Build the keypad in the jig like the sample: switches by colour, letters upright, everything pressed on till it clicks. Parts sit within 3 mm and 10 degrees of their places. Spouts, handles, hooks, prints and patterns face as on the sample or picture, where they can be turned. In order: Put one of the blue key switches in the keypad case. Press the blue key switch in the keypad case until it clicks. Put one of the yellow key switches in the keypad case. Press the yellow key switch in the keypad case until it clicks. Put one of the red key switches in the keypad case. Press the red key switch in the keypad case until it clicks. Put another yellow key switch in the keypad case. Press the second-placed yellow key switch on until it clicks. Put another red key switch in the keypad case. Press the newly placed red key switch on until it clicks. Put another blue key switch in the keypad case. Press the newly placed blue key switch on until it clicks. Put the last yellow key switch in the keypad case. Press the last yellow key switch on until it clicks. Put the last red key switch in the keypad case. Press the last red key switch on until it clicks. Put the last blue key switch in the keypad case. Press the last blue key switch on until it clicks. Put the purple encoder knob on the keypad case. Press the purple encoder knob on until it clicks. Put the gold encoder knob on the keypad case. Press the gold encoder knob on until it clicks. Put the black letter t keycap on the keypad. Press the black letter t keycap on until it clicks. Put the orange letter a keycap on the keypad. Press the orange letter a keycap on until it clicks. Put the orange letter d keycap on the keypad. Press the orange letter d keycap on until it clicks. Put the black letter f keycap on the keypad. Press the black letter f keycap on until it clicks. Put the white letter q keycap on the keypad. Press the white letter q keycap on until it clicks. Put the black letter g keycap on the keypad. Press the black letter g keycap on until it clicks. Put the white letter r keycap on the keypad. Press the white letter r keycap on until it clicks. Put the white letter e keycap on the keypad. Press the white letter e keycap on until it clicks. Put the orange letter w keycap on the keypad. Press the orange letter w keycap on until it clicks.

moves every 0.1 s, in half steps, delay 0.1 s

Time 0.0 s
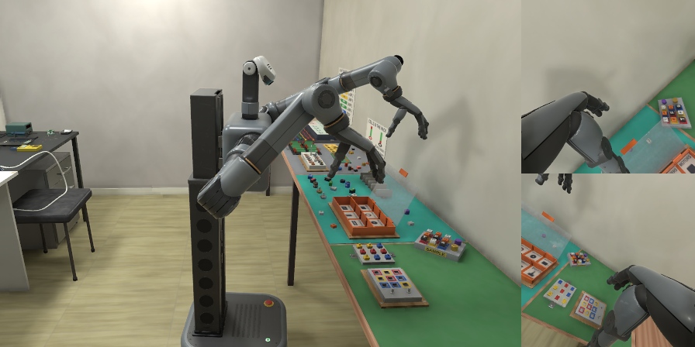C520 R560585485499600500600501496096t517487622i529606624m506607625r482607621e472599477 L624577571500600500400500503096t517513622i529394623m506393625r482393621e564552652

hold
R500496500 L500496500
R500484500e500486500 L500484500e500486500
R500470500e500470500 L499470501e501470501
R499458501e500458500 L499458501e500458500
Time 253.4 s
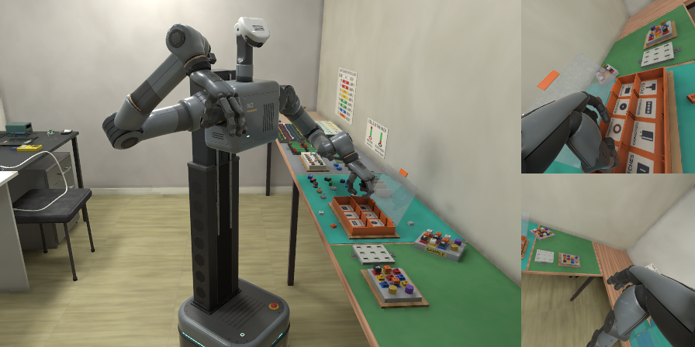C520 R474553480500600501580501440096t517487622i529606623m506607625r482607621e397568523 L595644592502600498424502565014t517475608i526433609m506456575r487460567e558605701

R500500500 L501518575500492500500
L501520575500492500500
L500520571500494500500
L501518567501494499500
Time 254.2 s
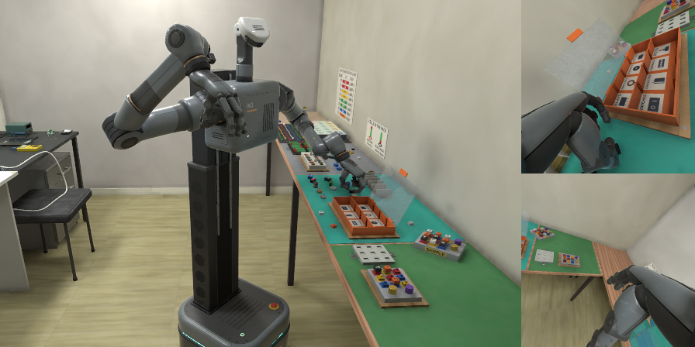C520 R474554480500600501580501440096t517487622i529606623m506607625r482607621e397568523 L595652620501600498418502557014t517475608i526433609m506456575r487460567e543592720

L501520513500498500500
L501514504
hold
L500502500
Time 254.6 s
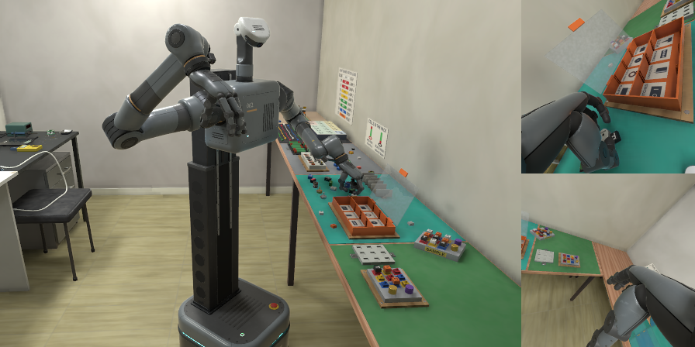C520 R474554480500600501580501440096t517487622i529606623m506607625r482607621e397568523 L595656624501600498417502556014t517475608i526433609m506456575r487460567e539592721

hold
hold
hold
L497506500509498492500
L496514501515496486500e502522487
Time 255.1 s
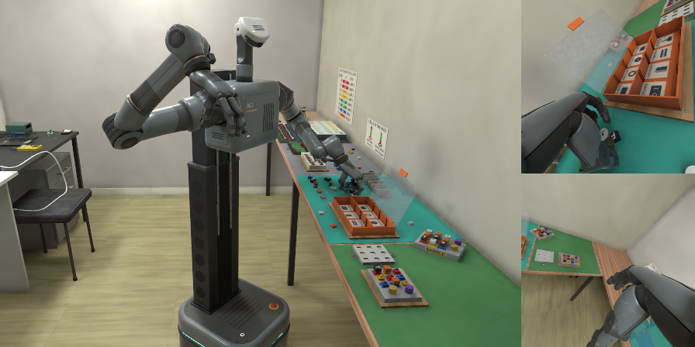C520 R474553480500600501580501440096t517487622i529606623m506607625r482607621e397568523 L595656624503600501417502556014t517475608i526433609m506456575r487460567e539594720

L497520500515496486500
L497524500512498489500
L499522501
L499516501
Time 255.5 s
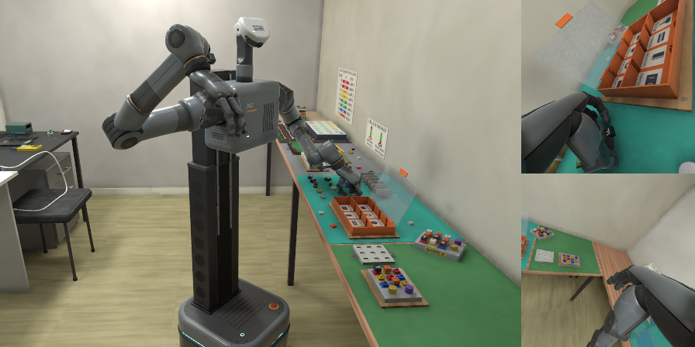C520 R474554480500600501580501440096t517487622i529606623m506607625r482607621e397568523 L595661624511599509416504555014t517475608i526433609m506456575r487460567e539598718

hold
Li500499500
hold
hold
L501506501
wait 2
Li500499501
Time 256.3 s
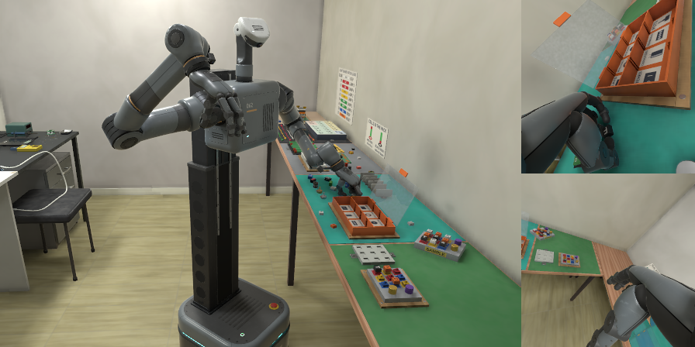C520 R474554480500600501580501440096t517487622i529606623m506607625r482607621e397568523 L595661624511599509416504555013t517474607i526433608m506456575r487460567e539598718

Lt501498501i500502501
L501500501t500496501i499504501
L501494501501498501500
L501494501t500497500i500505500
Lt500498500i499506500
Lt500498500
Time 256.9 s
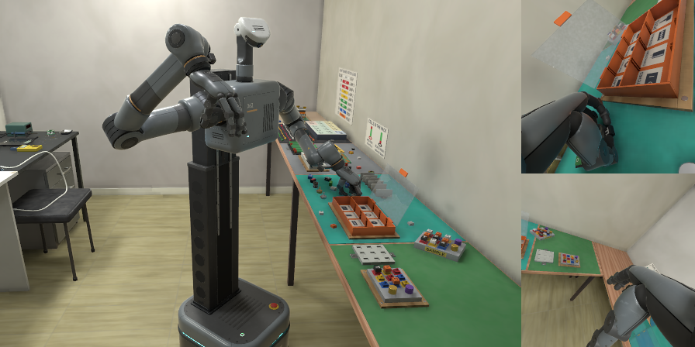C520 R474554480500600501580501440096t517487622i529606623m506607625r482607621e397568523 L595661625510599510416503554008t517471608i525437609m506456575r487460567e539598718

Lt500498500i500506500
Lt500502499i500501499
R503500500 L501500501t501499499i500503498m500500499r500500498
Lt501498498m500500497r500500497
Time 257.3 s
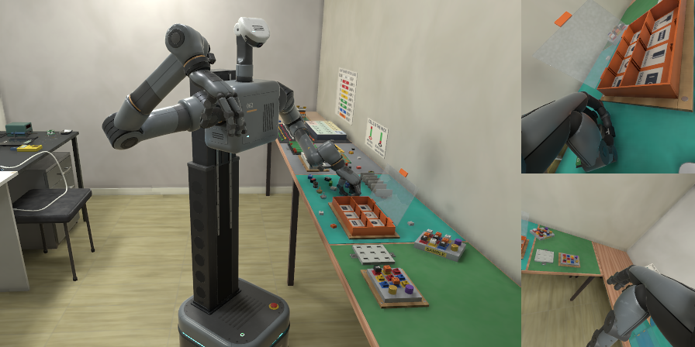C520 R474554480500600501580501440096t517487622i529606623m506607625r482607621e397568523 L595660625510599510416504554004t517470608i525442610m506456575r487460567e539598718

Lt501496498i500503498
R497500500 Li500504499m500500497r500500497
Lt500496499m500500497r500500497
Lm500500497r500500497
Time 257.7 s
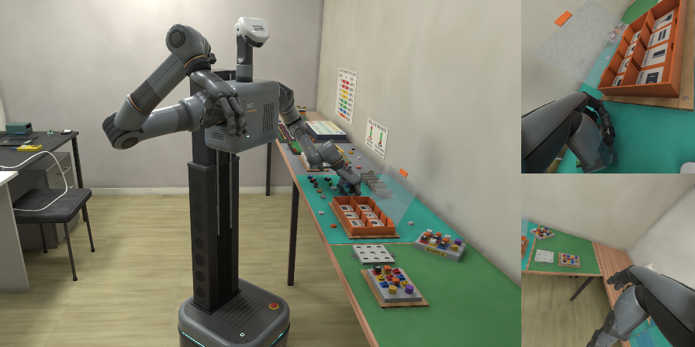C520 R474554480500600501580501440096t517487622i529606623m506607625r482607621e397568523 L595660625510599510416504554004t517470607i525442609m506456572r487460564e539598718

L499498499i500504498m500500497r500500497
L500492500m500500497
L501482499
L500468497500502500500m500500497r500499499
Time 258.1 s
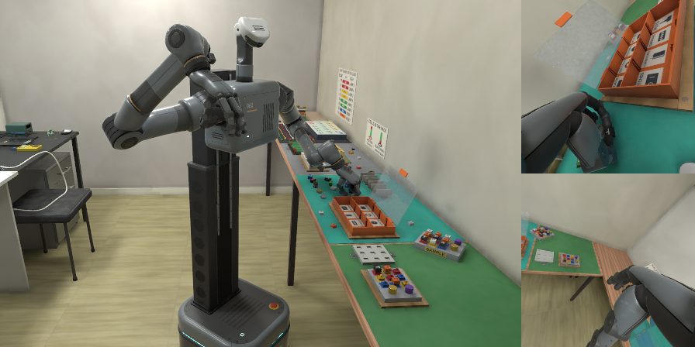C520 R474554480500600501580501440096t517487622i529606623m506607625r482607621e397568523 L595660625510599510416504554004t517470607i525443609m506456568r487460560e539598718

L500458494500504500500
L500460479500512500500
L499466460500524500500r500499499
L500474441500540500500
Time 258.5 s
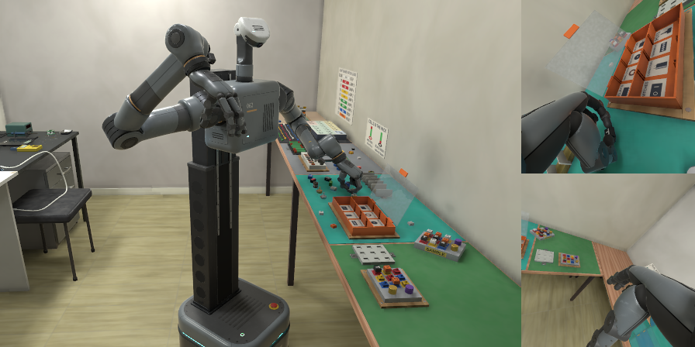C520 R474554480500600501580501440096t517487622i529606623m506607625r482607621e397568523 L595652623511599509418504558004t517470607i525443609m506456565r487459559e542595719

L500482424500550500500
L501484415500554500500
L501484409499558501500
L501484407499562501500
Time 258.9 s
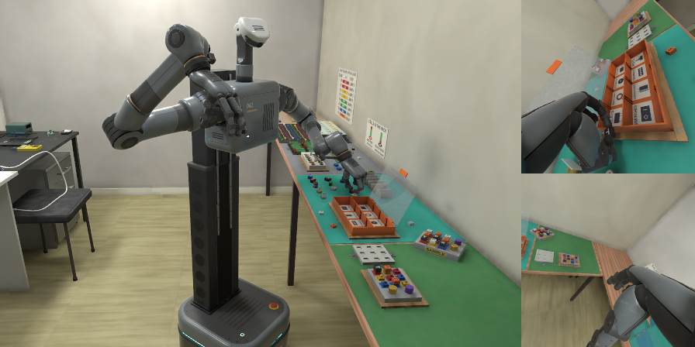C520 R474554480500600501580501440096t517487622i529606623m506607625r482607621e397568523 L595647605514599505448503585004t517470607i525443609m506456565r487458558e560592710

L500484405499562501500
L500482402499562501500
L501482401499564501500
L501484404499562501500
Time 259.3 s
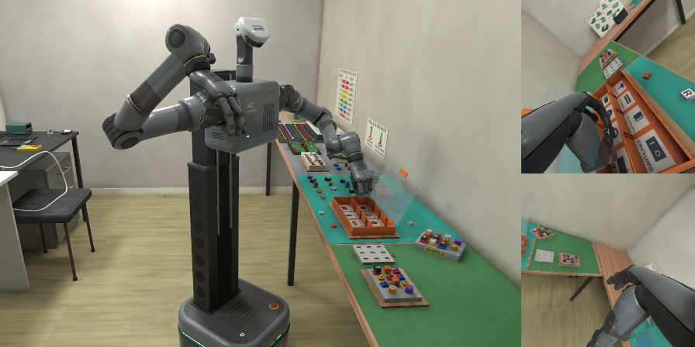C520 R474553480500600500580501440096t517487622i529606623m506607625r482607621e397568523 L595643584514599498492503600004t517470607i525443609m506456565r487458558e576589695

L501486407499560501500
L500488414499556501500
L500490426499546501500
L499492452499532501500
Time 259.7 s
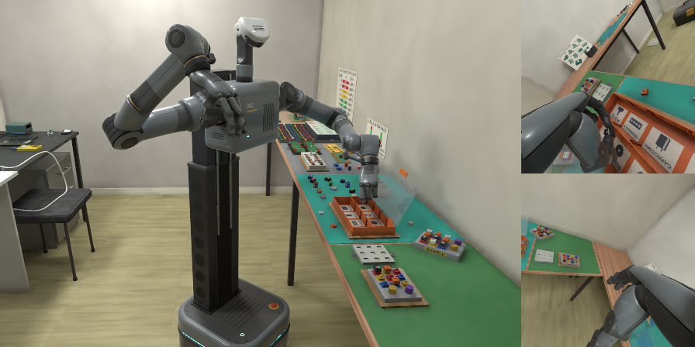C520 R474554480500600501580501440096t517487622i529606623m506607625r482607621e397568523 L595640564512599492534503594004t517470607i525443609m506456565r487458558e586588676

L500494473499518501500
R500498503 L499498490499508501500
hold
L500500500
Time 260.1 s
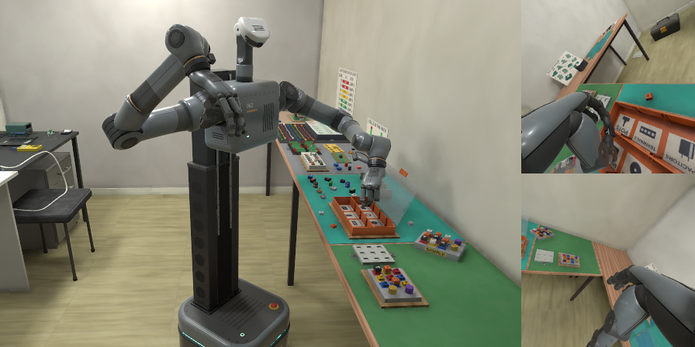C520 R474554480500600501580501440096t517487622i529606623m506607625r482607621e397568523 L595640559510599491546504589004t517470607i525443609m506456565r487458558e587588671

hold
R501500499 B501500498
B506500491
B515500478
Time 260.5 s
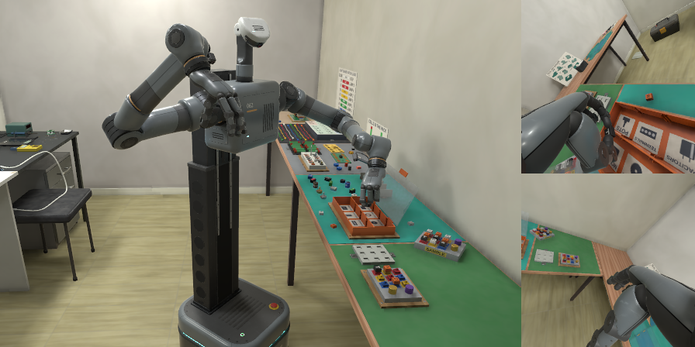C520 R473553480500600500579500439096t517487622i529606623m506607625r482607621e396568523 L595640557509599490547504588004t517470607i525443609m506456565r487458558e588588669

R500502497 B526499464
B535499456
R503504492 L503504492 B541499450
B544499444
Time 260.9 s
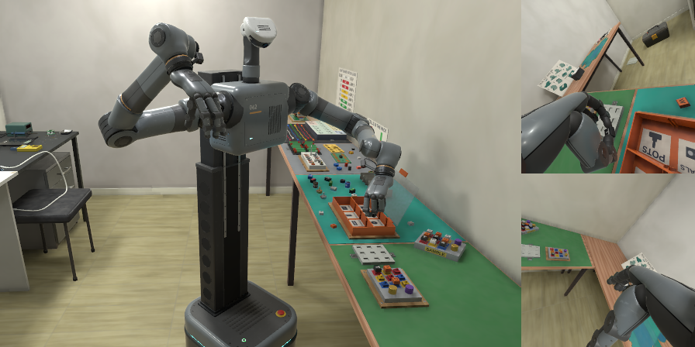C520 R462553473500600501570500429096t517487622i529606623m506607625r482607621e393568526 L593639533508599489558504581004t517470607i525443609m506456565r487458558e600588650

B546499438
B544499438
B540499443
B533500452
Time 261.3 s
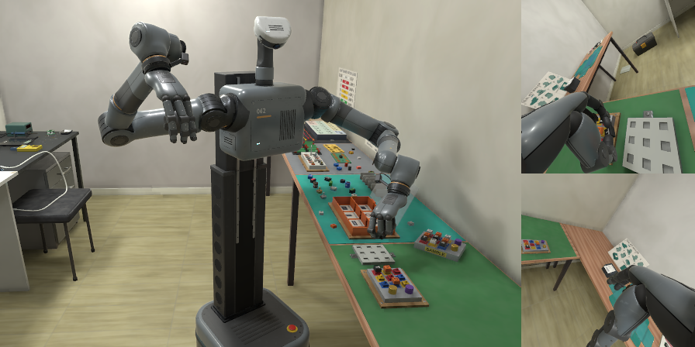C520 R446554463500600501553501415096t517487622i529606623m506607625r482607621e389568531 L587640493505599488574504567004t517470607i525443609m506456565r487458558e619588602

B525500465
L500498506499500499500 B515501479
hold
R501498507 L501496507
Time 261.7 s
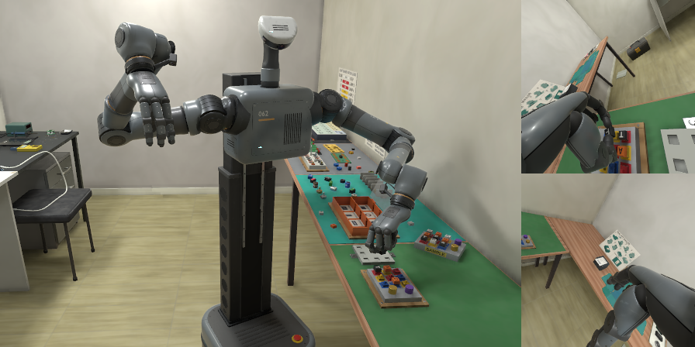C520 R440554460500600501547501412096t517487622i529606623m506607625r482607621e388568532 L583640480505599487579504561004t517470607i525443609m506456565r487458558e623588586

hold
hold
hold
hold
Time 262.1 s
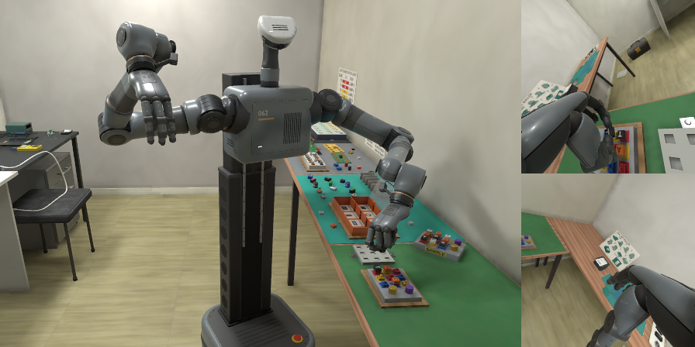C520 R441553461500600501548500412096t517487622i529606623m506607625r482607621e388568532 L583639482505599487579504561004t517470607i525443609m506456565r487458558e623588587

hold
hold
hold
hold
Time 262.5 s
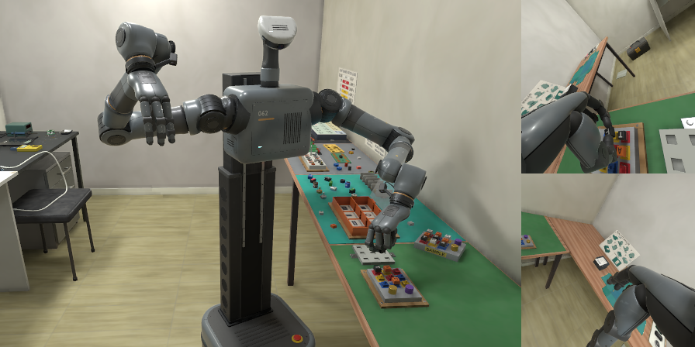C520 R440554461500600501547501412096t517487622i529606623m506607625r482607621e388568532 L583640481505599487579504561004t517470607i525443609m506456565r487458558e623588587

L505504493500506500500 B500500500
L509508486500516500500
L515514478500528500500
L520520471500538500500
